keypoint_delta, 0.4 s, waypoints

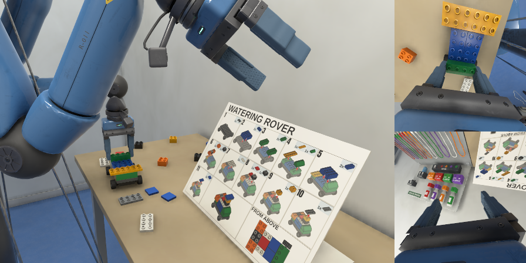R 105 39 398, 81 58 -3, -27 44 86, 94. L -244 380 872, 1 100 0, -91 1 -41, 62. Base. Camera 449, 1 32 95, 100 -3 0

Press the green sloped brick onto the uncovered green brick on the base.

R502500502500499499500499499 L501499502489500495507501503 B500500500
